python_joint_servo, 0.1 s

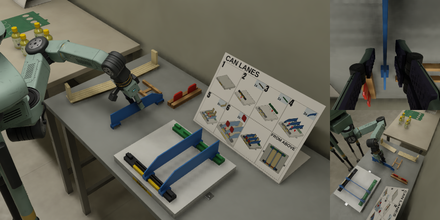R joints -59 99 72 132 94 91 106, 652 -52 58, 39 0 -92, 0 100 0, 30. Torso joints 586. Base. Camera -15 -959 966, 51 57 -64, 75 -66 1
arm.servo_j([-1.024, 1.719, 1.259, 2.308, 1.634, 1.596, 1.845])
arm.gripper.move(0.030)
torso.move(0.586)
base.move(0.000, 0.000, 0.000)

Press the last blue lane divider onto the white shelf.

arm.servo_j([-1.023, 1.719, 1.260, 2.308, 1.637, 1.595, 1.844])
